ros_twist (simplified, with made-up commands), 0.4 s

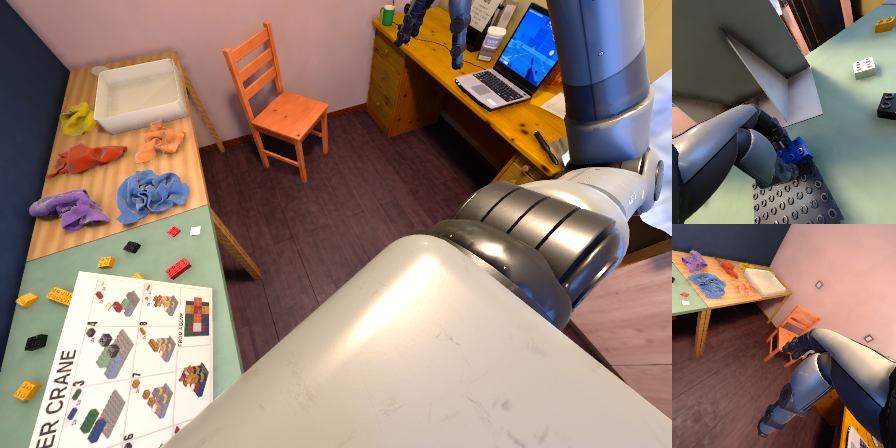R 356 -491 527, 0 0 -100, 100 0 0, 96, tips 17 -13 122, 29 106 123, 6 107 125, -18 107 121. L 306 507 46, -2 -1 -100, 8 100 -2, 27, tips 17 -23 124, 25 -67 125, 6 -67 125, -14 -43 56. Base. Camera 100 -45 737, 38 -34 -86, -66 -75 0

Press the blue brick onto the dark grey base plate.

right_twist: {linear: {x: 0.000, y: 0.000, z: 0.000}, angular: {x: 0.00, y: 0.00, z: 0.00}}
right_gripper: {position: 0.096}
right_thumb: {thumb_x: 0.000, thumb_y: 0.000, thumb_z: 0.000}
right_index: {index_x: 0.000, index_y: 0.000, index_z: 0.000}
right_middle: {middle_x: 0.000, middle_y: 0.000, middle_z: 0.000}
right_ring: {ring_x: 0.000, ring_y: 0.000, ring_z: 0.000}
left_twist: {linear: {x: 0.018, y: 0.005, z: -0.020}, angular: {x: 0.05, y: -0.04, z: 0.02}}
left_gripper: {position: 0.011}
left_thumb: {thumb_x: 0.006, thumb_y: -0.046, thumb_z: -0.019}
left_index: {index_x: -0.003, index_y: 0.025, index_z: -0.008}
left_middle: {middle_x: 0.000, middle_y: 0.023, middle_z: -0.010}
left_ring: {ring_x: 0.000, ring_y: 0.003, ring_z: 0.003}
cmd_vel: {linear: {x: 0.000, y: 0.000}, angular: {z: 0.000}}
